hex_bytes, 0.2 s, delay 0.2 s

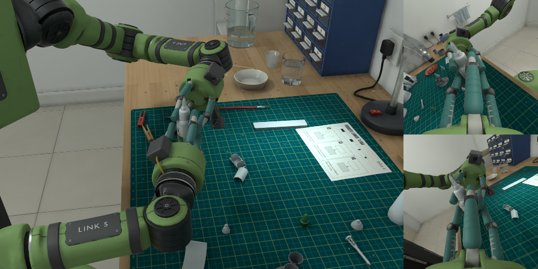R -32 436 646, 9 -5 99, 99 -10 -10, 48. L -41 435 651, -30 17 -94, -95 -10 28, 41. Camera 623, -1 57 82, 100 1 0

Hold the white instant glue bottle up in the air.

7FD7FC805806802804A0C800800800800800800A07
